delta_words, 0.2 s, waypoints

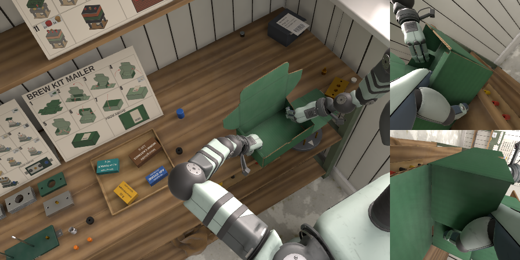R 218 1147 730, -42 64 64, -84 -1 -54, 0, tips 12 35 103, 18 45 105, 3 44 104, -10 43 102. L 59 1163 585, -9 99 12, -83 -1 -56, 6, tips 13 -30 103, 18 -48 104, 4 -49 104, -10 -49 102. Base. Camera 2030, -11 85 51, 99 13 0

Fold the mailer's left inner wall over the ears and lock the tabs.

R right 3 down 8 away 1 tipaway 0t504528484i498483492m500494497r501495498 L down 4 near 1 tipaway 0 close 6t501494498i500503499m500500500r500501500 B500500500
